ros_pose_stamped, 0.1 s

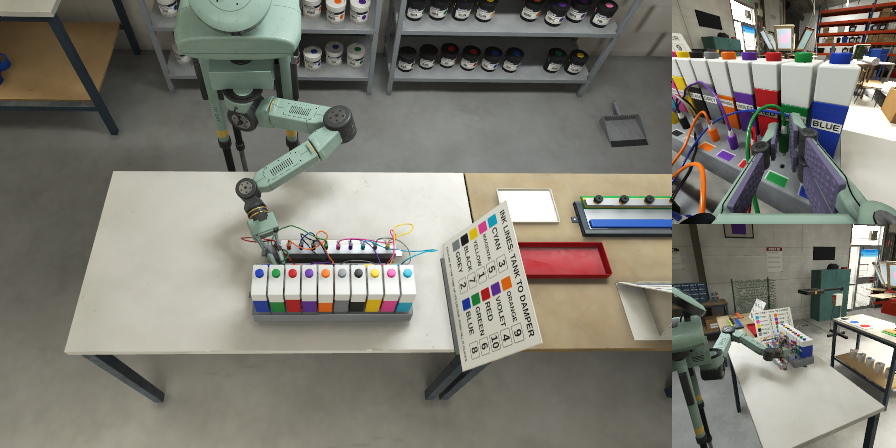R 793 117 123, 90 38 -20, 39 -92 0, 12. Base. Camera 1438 231 1434, -51 4 -86, 4 100 3
pose: {position: {x: 0.7933, y: 0.1170, z: 0.1235}, orientation: {x: -0.759, y: -0.152, z: -0.621, w: 0.125}}
gripper: {position: 0.0123}
base: {forward: 0.0000, left: 0.0000, turn_left: 0.000}

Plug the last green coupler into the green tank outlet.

pose: {position: {x: 0.7933, y: 0.1188, z: 0.1150}, orientation: {x: -0.759, y: -0.152, z: -0.621, w: 0.125}}
gripper: {position: 0.0002}
base: {forward: 0.0000, left: 0.0001, turn_left: 0.000}
